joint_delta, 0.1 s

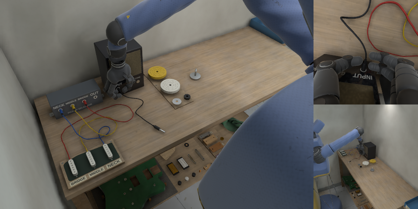R joints 113 -10 -122 87 -54 19 82, 741 266 46, 10 2 -100, -28 96 -1, 14, tips 0 -19 159, 15 17 160, -15 18 160. Torso joints 653. Base. Camera -107 420 821, 65 -26 -71, -37 -93 0

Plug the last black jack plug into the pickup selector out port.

R502502502503499500501504t500498500i500503500m500501500 B500500500
